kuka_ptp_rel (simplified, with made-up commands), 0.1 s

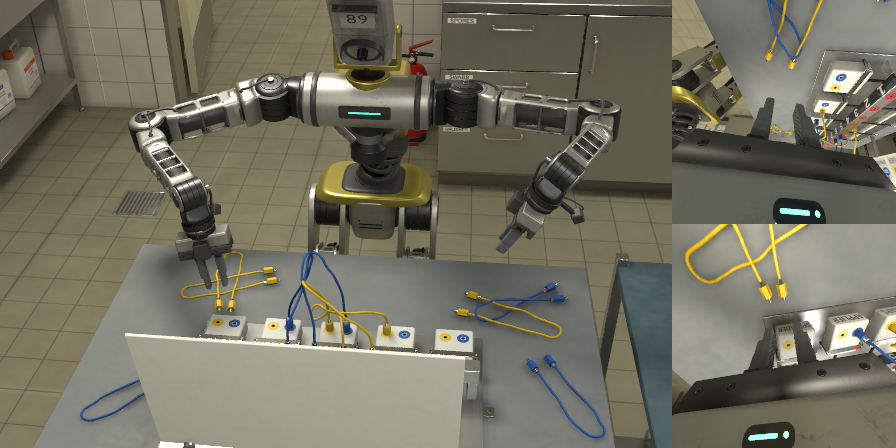R joints 73 67 -78 106 -93 77 -151, 442 -286 101, 12 18 -98, -17 97 16, 25. L joints 94 79 -87 102 -60 90 104, 379 319 204, -9 -47 -88, 98 -18 0, 28. Torso joints 414. Base. Camera 1820 221 1240, -81 -14 -57, -15 99 -4

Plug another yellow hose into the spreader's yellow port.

R: PTP_REL {A1 -0.44, A2 0.83, A3 -0.78, A4 2.00, A5 -2.13, A6 0.50, A7 -2.68}
